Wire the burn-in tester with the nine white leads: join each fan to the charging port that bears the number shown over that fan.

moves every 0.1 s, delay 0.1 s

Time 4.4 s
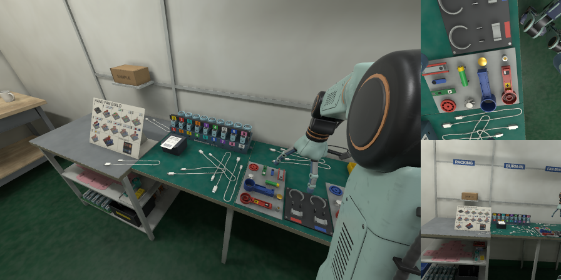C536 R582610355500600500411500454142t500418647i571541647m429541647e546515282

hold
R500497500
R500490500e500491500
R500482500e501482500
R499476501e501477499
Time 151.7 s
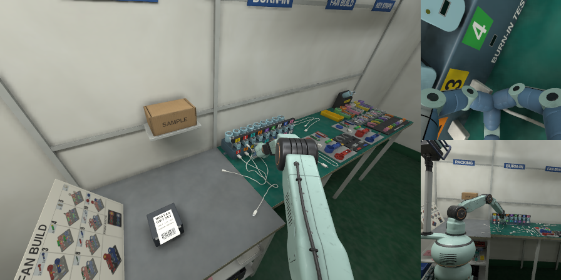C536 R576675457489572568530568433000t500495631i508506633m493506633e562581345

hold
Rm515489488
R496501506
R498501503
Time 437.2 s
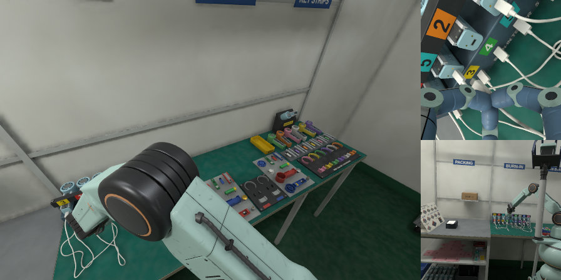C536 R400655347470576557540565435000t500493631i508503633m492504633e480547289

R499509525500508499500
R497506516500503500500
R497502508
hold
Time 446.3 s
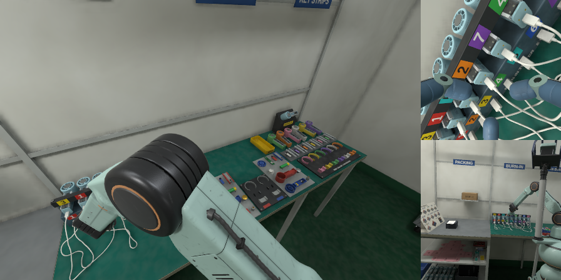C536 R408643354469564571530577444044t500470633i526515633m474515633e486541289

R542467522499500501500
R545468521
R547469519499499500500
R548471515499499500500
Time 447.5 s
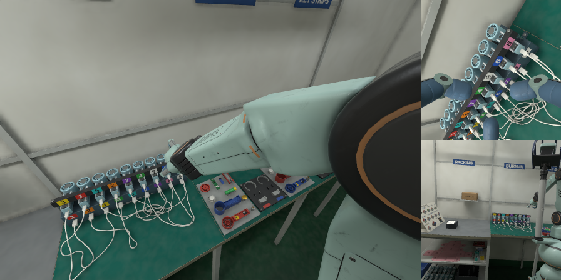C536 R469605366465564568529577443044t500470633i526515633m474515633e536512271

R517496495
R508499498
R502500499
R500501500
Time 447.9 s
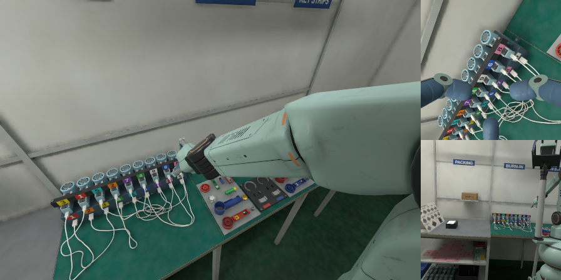C536 R477603364465564568530577443044t500470633i526515633m474515633e542511265

hold
Ri501500500
Rt500490505i509505506m491505506
Rt500464510i532518512m468518512
Rt500440504i555532504m444532504
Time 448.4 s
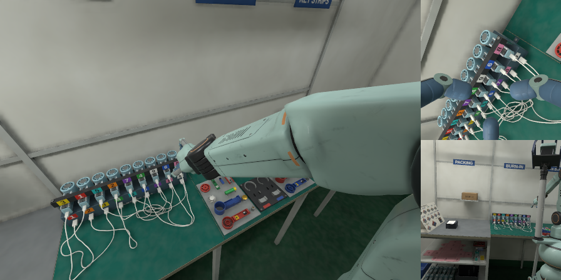C536 R477603364465565568530576443047t500468634i527516634m473516634e542511265

Rt500436491i558534491m441534491
Rt500456486i541524484m459524484
Rt500477487i521512486m480512486
Rm493504494
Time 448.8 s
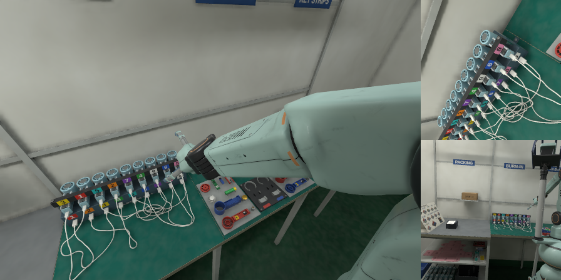C536 R477603364465565568530576443142t500400633i588551635m412551635e542511265

hold
R498500500500499500500t500507506i494496504m506496504
R488499500501494498500t500513510i489493508m511493508
R474499500503487496500t500512510i489493508m511494508
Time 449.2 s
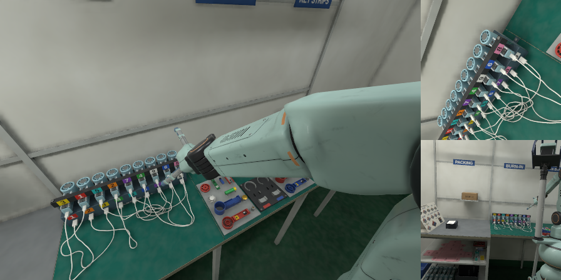C536 R477603364465565568530576443142t500393628i593554631m406554630e541511265

R456499499504479494500t500511508i491495507m510495507
R443499496505472492500t500508505i488493507m512493507
R442499493506471492500t500502502i497499503m504498504
R445500490506471492500t500506503i489494506m511494506
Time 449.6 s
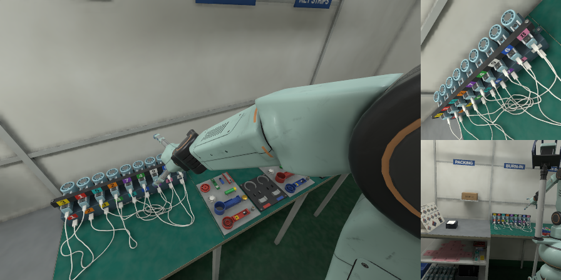C536 R459603363452565559552575459142t500408640i580546640m420547639e536512271

R445502486507470492500t500497499i503502499m497502499
R444504482507468491500t500499500i502501499m498501499
R444507479508467490500t500498499
R447510476509466489500
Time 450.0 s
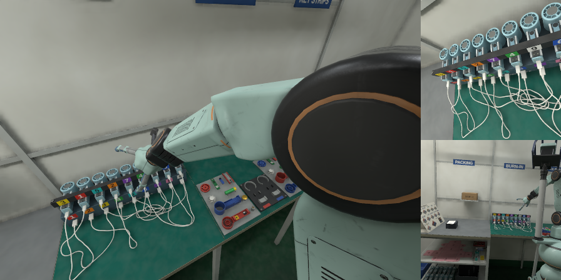C536 R435605357439568541572569494142t500408641i577545642m422545642e527516280

R451513474509465489500
R454516472509465489500
R459518471510465489500
R464520471510466489500
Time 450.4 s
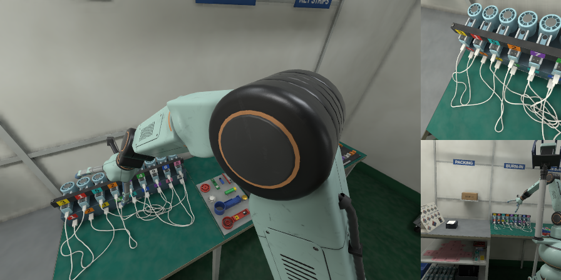C536 R413611345437575518574553541142t500408640i579546641m421546641e514522287

R468523472510466489500
R471524472511466488500
R476525474511467488500
R479526475511467487500
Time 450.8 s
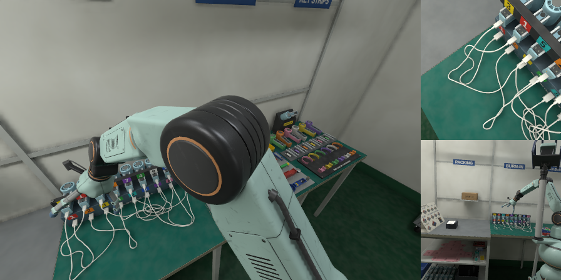C536 R399621332447585500550531581142t500408640i579546641m421546641e500531291

R481527476512467487500
R484527478512468487500
R486527480513468486500
R488526483513469485500
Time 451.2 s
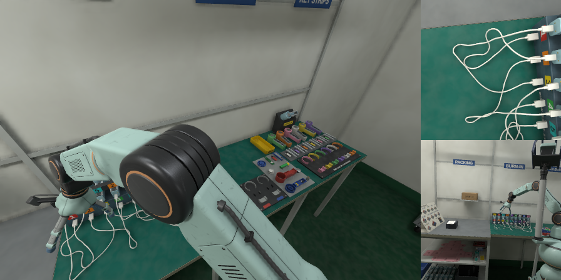C536 R391633322467594494507509599142t500408640i579546641m421546641e486542291

R491523486512473486500
R493519488511477488500
R495513492509482490500
R496509495506487493500
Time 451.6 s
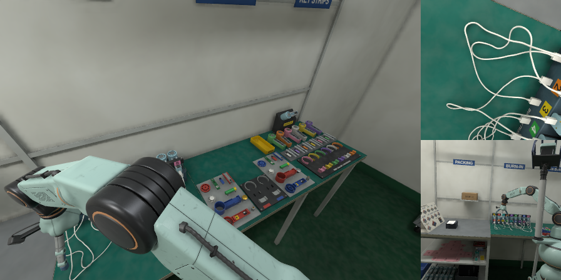C536 R388644315489599502466494594142t500408640i579546641m421546641e473554287

R498505497504493496500
hold
R500500500
hold
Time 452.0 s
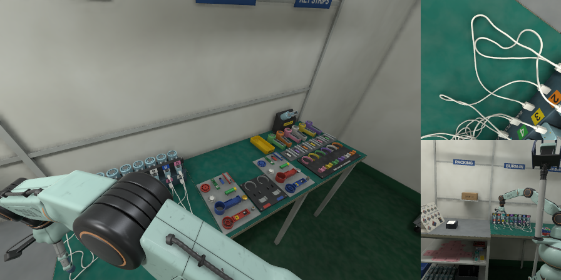C536 R387646314496600508453491588142t500408640i579546641m421546641e470558285

hold
B500501500
B499504500
B498509500
B497513500
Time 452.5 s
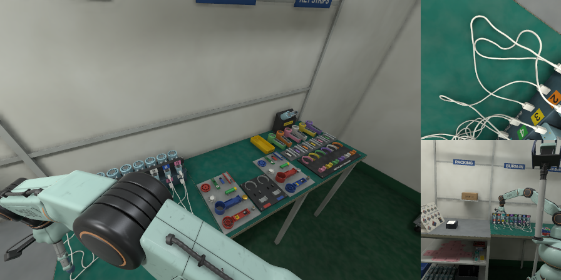C536 R387646314496600508454491588142t500408640i579546641m421546641e469558285

B496517500
B495521500
B494524500
B493527500
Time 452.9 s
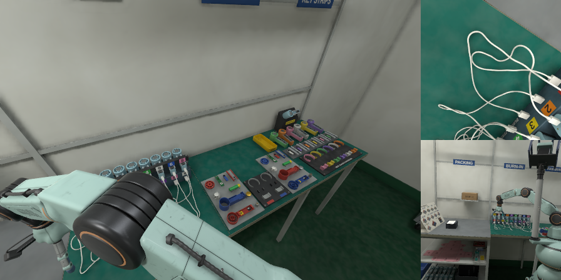C536 R387646314496600508454491588142t500408640i579546641m421546641e470558285

B492530500
B492532501
B492535501
B492536500
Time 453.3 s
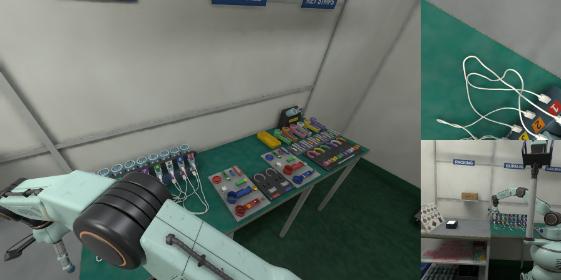C536 R387646314496600508454491588142t500408640i579546641m421546641e471558286

B491537500
B491538500
B490538500
B491537500
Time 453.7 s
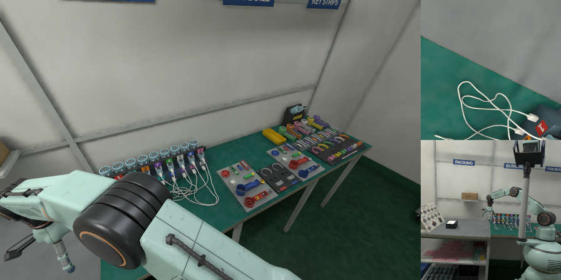C536 R387646314496600508454491588142t500408640i579546641m421546641e471558286

B491537500
B491536500
B492534500
B492533501
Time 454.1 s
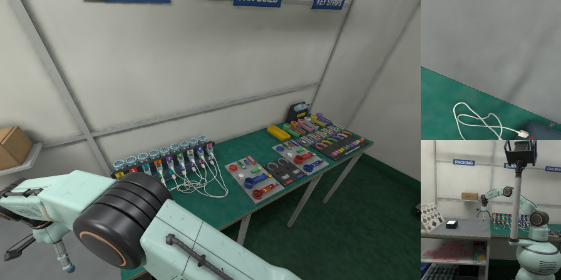C536 R387646314496600508454491588142t500408640i579546641m421546641e471558286

B493530501
B493527500
B494524500
B495520500
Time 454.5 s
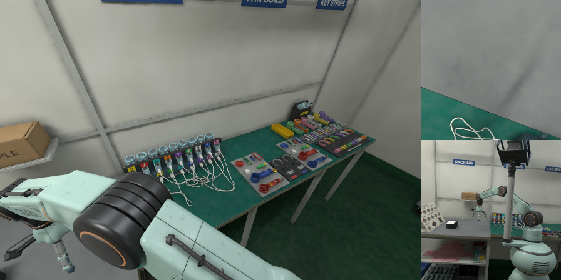C536 R387646314496600508454491588142t500408640i579546641m421546641e471558286

B496516500
B497513500
B498509500
B499505500
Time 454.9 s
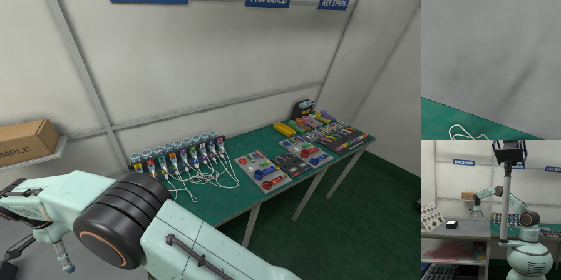C536 R387646314496600508454491588142t500408640i579546641m421546641e470558285

hold
B500503500
B499507500
B499513500
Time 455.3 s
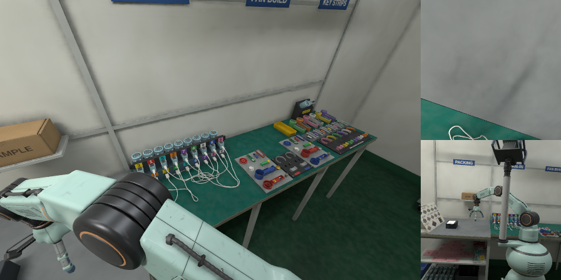C536 R387646314496600508454491588142t500408640i579546641m421546641e469558284

B499517500
B499520499
B498523499
B498526500
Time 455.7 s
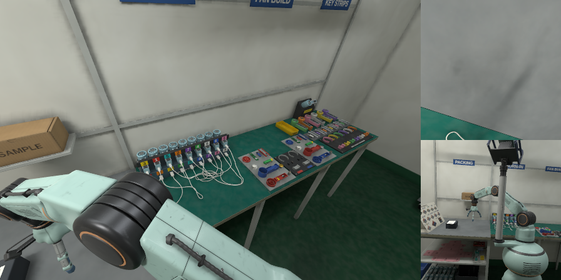C536 R387646314496600508454491588142t500408640i579546641m421546641e470558285

B497529500
B497532499
B497534499
B498536500
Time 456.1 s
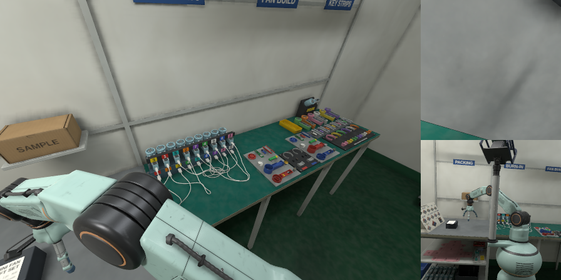C536 R387646314496600508454491588142t500408640i579546641m421546641e471558286

B497537500
B497538499
B497538499
B497538499
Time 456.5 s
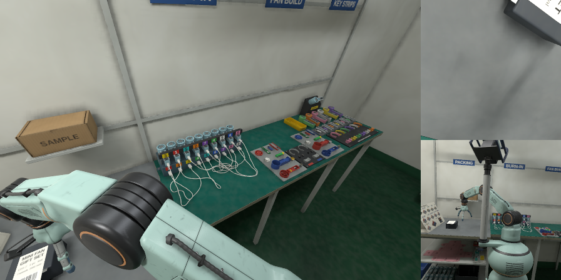C536 R387646314496600508454491588142t500408640i579546641m421546641e471558286

B497537500
B497537500
B497536499
B498533499
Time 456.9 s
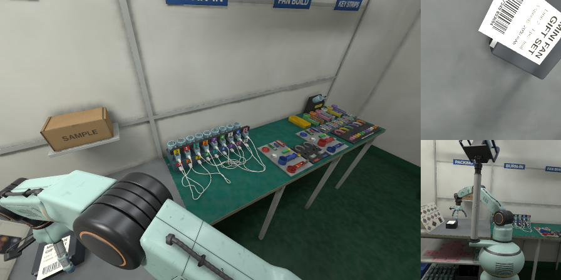C536 R387646314496600508454491588142t500408640i579546641m421546641e471558286

B498531500
B498528500
B498525499
B498522499
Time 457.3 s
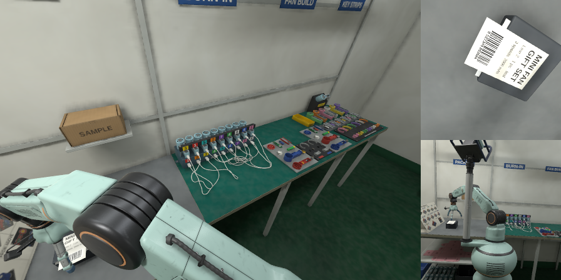C536 R387646314496600508454491588142t500408640i579546641m421546641e471558285

B498519500
B499515500
B499511500
B499507500
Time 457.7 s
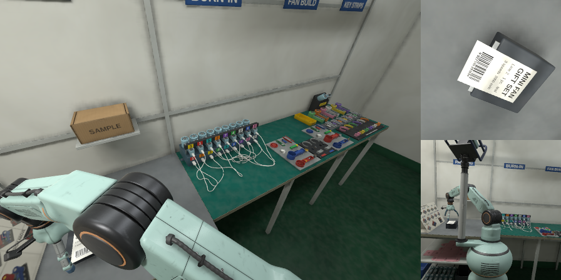C536 R387646314496600508454491588142t500408640i579546641m421546641e470558285

hold
hold
hold
R500500500
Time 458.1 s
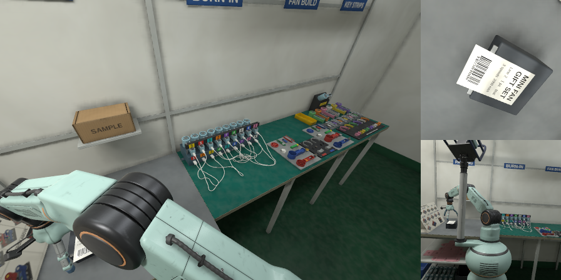C536 R387646314496600508454491588142t500408640i579546641m421546641e469558285

hold
hold
hold
R498505499
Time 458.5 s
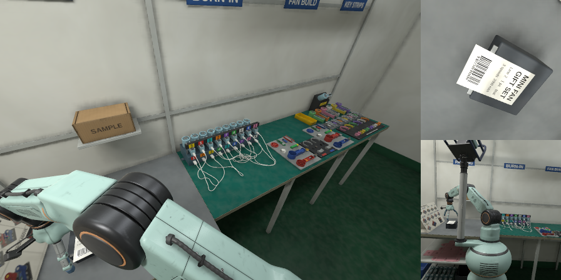C536 R387646314496600508454491588142t500408640i579546641m421546641e470558285

R496510498
R496512498
R497511499
R498506500
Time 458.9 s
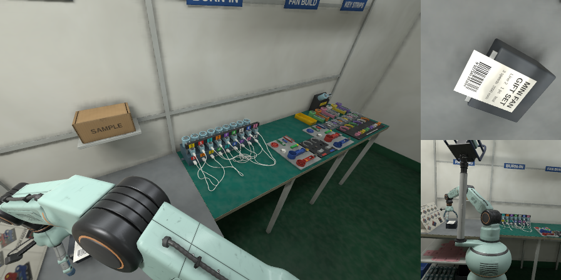C536 R386650313496600508454491588142t500408640i579546641m421546641e468561285

hold
hold
R501505501
R501510502
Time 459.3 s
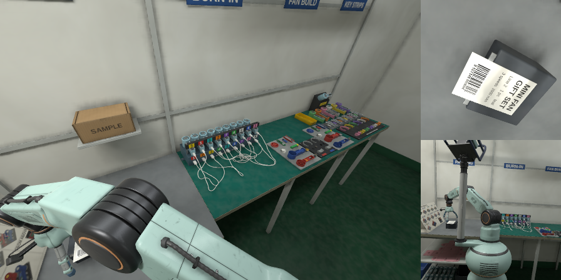C536 R385651313496600508454491588142t500408640i579546641m421546641e468562285

R502516503
R502520504
R502523505
R503525506
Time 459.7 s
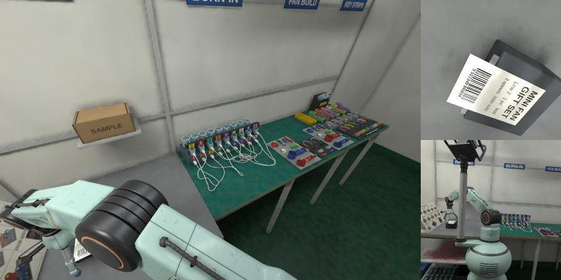C536 R386659315496600508454491588142t500408640i579546641m421546641e467564286

R503524505
R502520504
R502514502
R501509502
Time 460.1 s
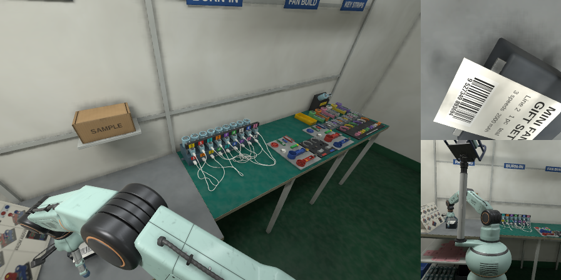C536 R387668317496600508454491588142t500408640i579546641m421546641e465569287

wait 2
R500500500
hold
Rt500506504i495497504m506497504
Rt500512506i490494505m511494505
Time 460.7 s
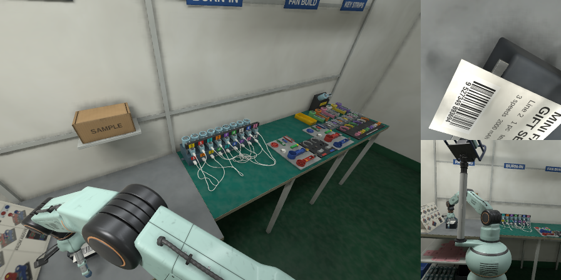C536 R388670317496600508454491588142t500408640i579546641m421546641e465570288

Ri489494505m511494505
Rt500509503i490494503m509494503
Ri492496501m511493501
Rt500504500i499500501m502499501
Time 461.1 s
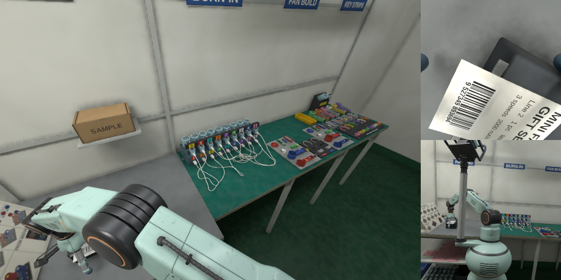C536 R388670317496600508454491588142t500420646i570540646m431540646e465570288

Rt500504500
Rt500509500i500501501m499501501
Rt500510500
Rt500509500i498499501
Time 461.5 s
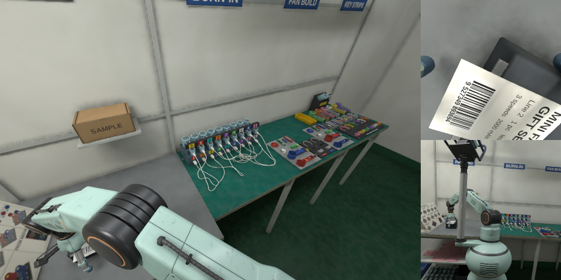C536 R388670317496600508454491588140t500427647i570540646m431540646e465570288

Rt500506500
Rt500504500
Rt500503500
Rt500502500
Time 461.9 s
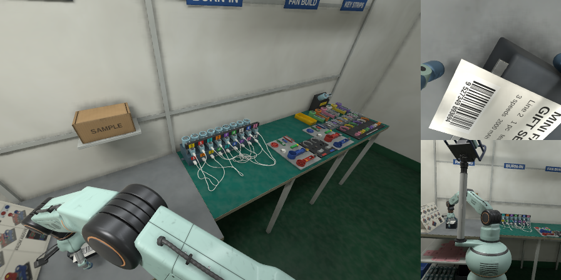C536 R388670317496600508454491588133t500437647i570540646m431540646e465570288

Rt500502500
Rt500496501i494497503m506497503
Rt500505502i479488506m521488505
Rt500519501i461478505m539478504
Rt500531498i448471500m552471499
Rt500525497
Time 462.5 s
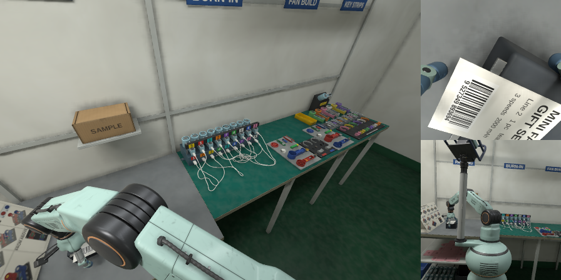C536 R387670317496600508454491588122t500443648i567535648m434535647e465569288

Rt500513498i450477499
Rt500503500
Rt500499501m550479497
hold
